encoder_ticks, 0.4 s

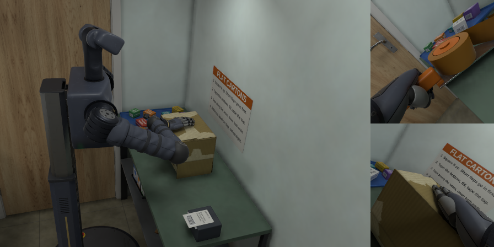R joints 64 3 -100 102 -1 -72 87, 464 185 176, 38 22 -90, 78 44 44, 30, tips 55 104 74, 27 143 97, 4 153 102, -18 145 98, -40 123 85. L joints -47 25 -12 124 -43 -89 112, 171 387 -5, 6 25 -97, -19 -95 -25, 0, tips 16 -58 108, 20 -39 79, 5 -34 76, -8 -27 74, -18 -28 73. Torso joints 769. Base. Camera 71 -1348 1153, 23 83 -50, 97 -22 8
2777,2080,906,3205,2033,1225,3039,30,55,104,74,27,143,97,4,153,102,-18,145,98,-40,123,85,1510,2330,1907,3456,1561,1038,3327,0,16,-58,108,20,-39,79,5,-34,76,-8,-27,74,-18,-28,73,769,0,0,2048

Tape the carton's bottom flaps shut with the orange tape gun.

2774,2079,907,3195,2061,1225,3034,15,58,102,75,26,139,102,1,143,112,-17,141,101,-40,123,84,1518,2345,1924,3532,1584,984,3273,0,17,-77,95,20,-37,71,5,-32,71,-8,-27,71,-16,-27,70,769,0,0,2048
